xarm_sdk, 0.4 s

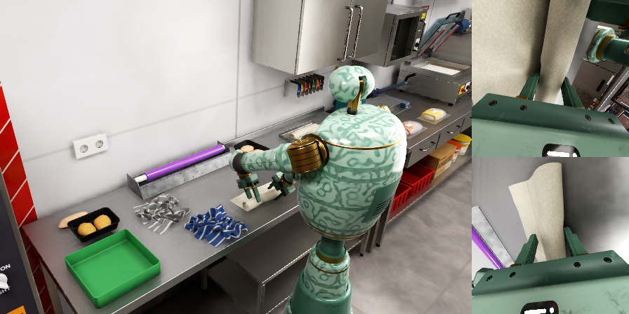R 378 -35 33, 56 0 -83, -83 -1 -56, 53. L 391 84 34, -55 -2 -83, -83 -1 55, 43. Base. Camera -668 1193 1105, 64 -59 -48, -67 -74 3
right.set_servo_cartesian([378.3, -34.5, 33.1, -146.1, 0.0, -89.5])
right.set_gripper_position(407)
left.set_servo_cartesian([390.7, 83.7, 34.2, 146.4, -0.4, -89.0])
left.set_gripper_position(334)
base.move(0.0, 0.0, 0.0)

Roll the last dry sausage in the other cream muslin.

right.set_servo_cartesian([378.5, -34.3, 33.2, -146.0, 0.0, -89.5])
right.set_gripper_position(372)
left.set_servo_cartesian([390.8, 83.7, 34.7, 146.3, -0.4, -89.0])
left.set_gripper_position(311)
